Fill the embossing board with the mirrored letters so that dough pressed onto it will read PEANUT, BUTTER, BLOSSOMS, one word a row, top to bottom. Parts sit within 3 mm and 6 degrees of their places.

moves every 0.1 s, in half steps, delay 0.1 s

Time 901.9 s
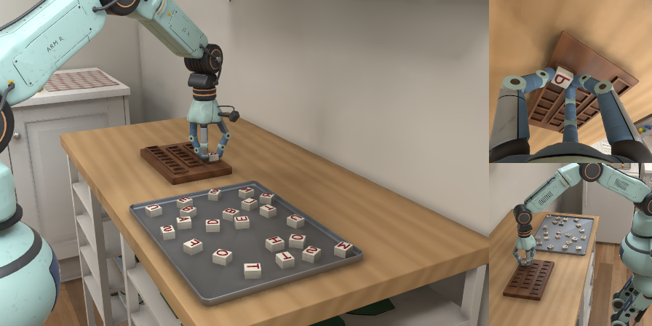C519 R475612590500600501412500453021t500465647i508505646m491505647e435505525

Rt500493500
Ri502502500m497502500
Rt500499500i503502500m498502500
Rt500501500
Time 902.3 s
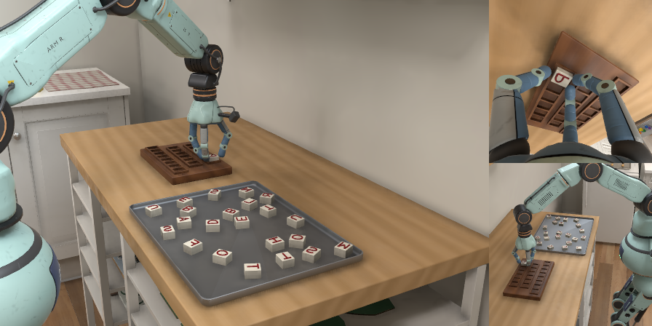C519 R476612590500600500412500453030t500457647i511506646m488506647e435505525

Rt500502500
hold
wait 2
R499486498
R498470497500502500500
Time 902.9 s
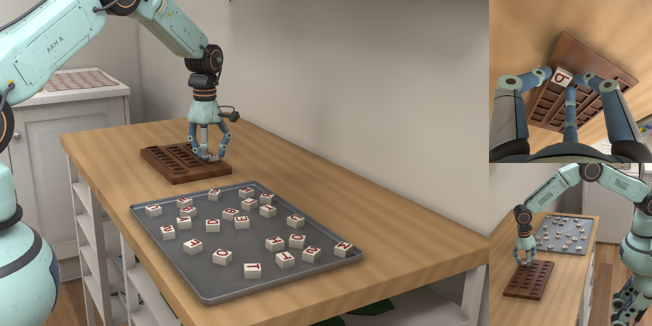C519 R475612590500600500412500453032t500459647i513508646m487507647e435505525

R501462487500514500500
R507464474500528500500
R514476460498546501500
R519492448498560501500
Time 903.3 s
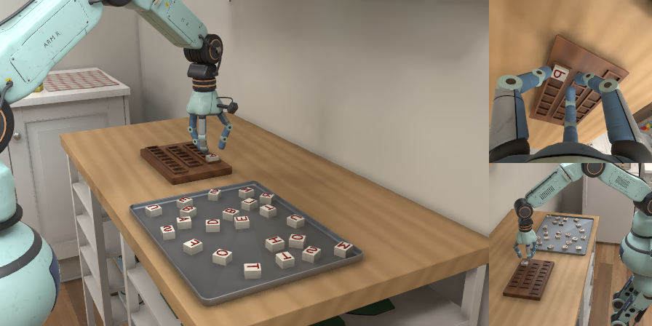C519 R476604586500600501406501467032t500459647i513508646m487507647e435498520

R520500439500570500500
R520500432499578498500
R523500428497582499500
R525500429498582501500
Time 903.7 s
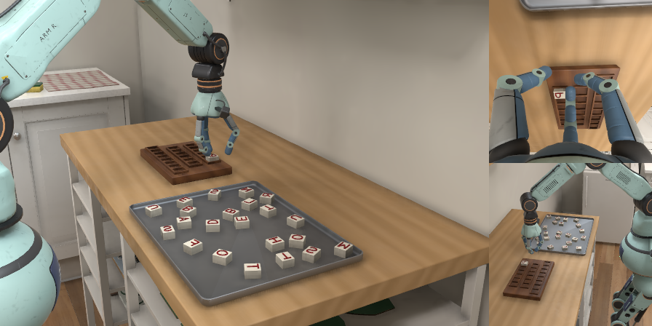C519 R481604571501600500402500522032t500459647i513508646m487507647e436492513

R524500430498582501500
R522500431500582500500
R521500429500580500500
R524500430498580501500
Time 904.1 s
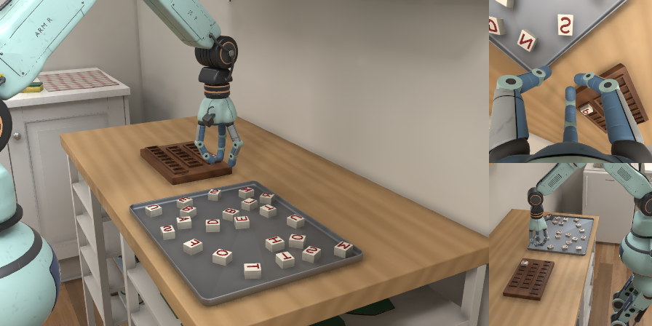C519 R486604556500600501435499576032t500459647i513508646m487507647e438487504

R524500430497582499500
R524500430497582499500
R523500428498582501500
R524500430500582500500
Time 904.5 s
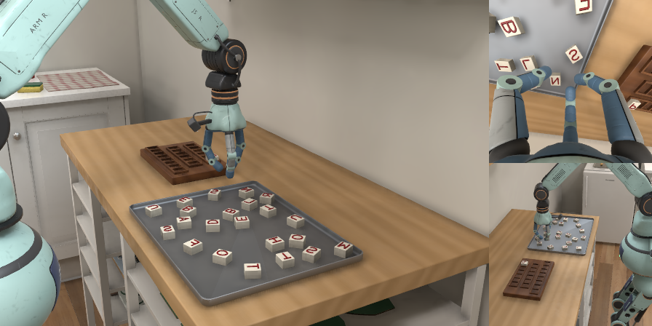C519 R491604542500600500484500599032t500459647i513508646m487507647e440485499

R524500430499580498500
R523500428498580501500
R524502430498582501500
R524508430498582501500
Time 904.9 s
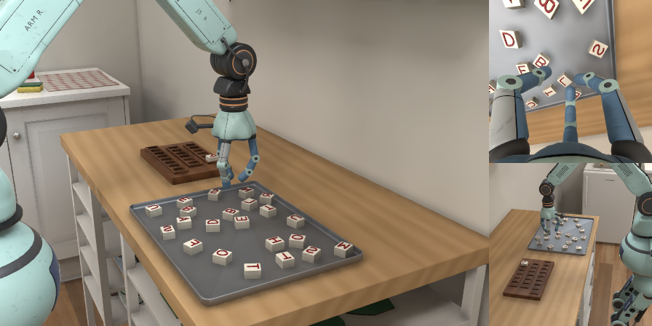C519 R496604526500600501544500590032t500459647i513508646m487507647e442482491

R523514433499580498500
R522518434499576498500
R518520443498564501500
R514522455498550501500
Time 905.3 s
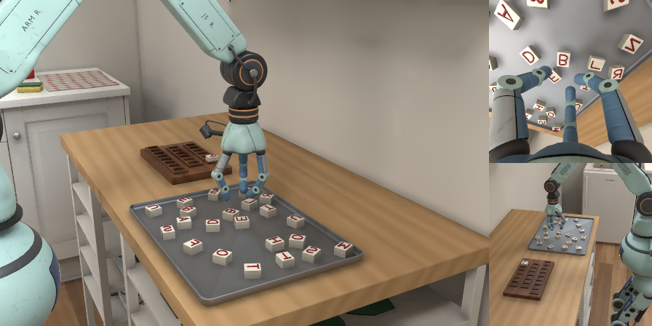C519 R502606511500600501588499548032t500459647i513508646m487508647e445482485

R510518472499534498500
R506514484499520498500
R502512492500510500500
R501510497
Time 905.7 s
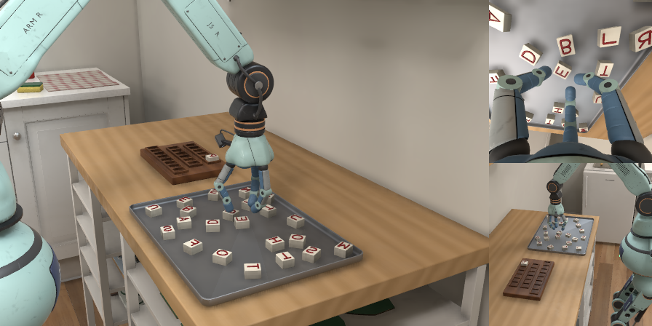C519 R504610504500600500598500521032t500459647i513508646m487508647e448484483

hold
hold
R498500501
hold
hold
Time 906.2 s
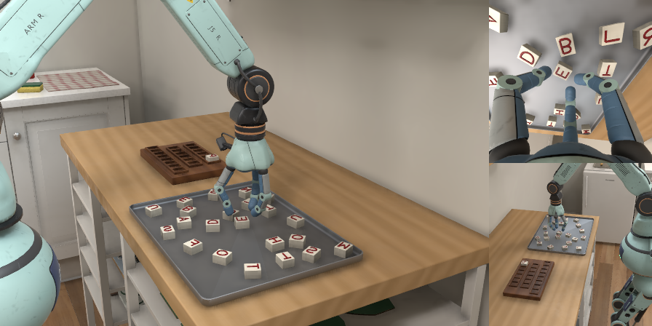C519 R504612504500600500598500520032t500459647i513508646m487508647e449485483

R500510500
R498518501
R499522503
R500520500
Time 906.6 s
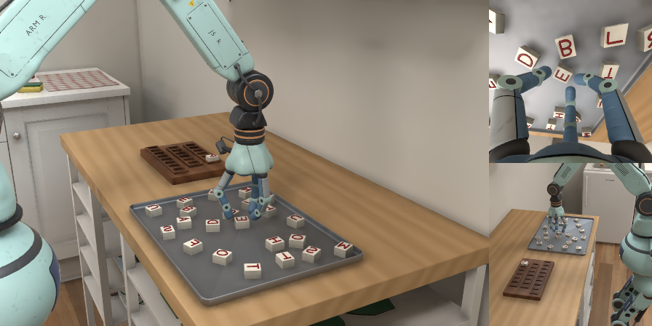C519 R504615504500600500598500520032t500459647i513508646m487508647e450486484

R500516500
R500510500
hold
hold
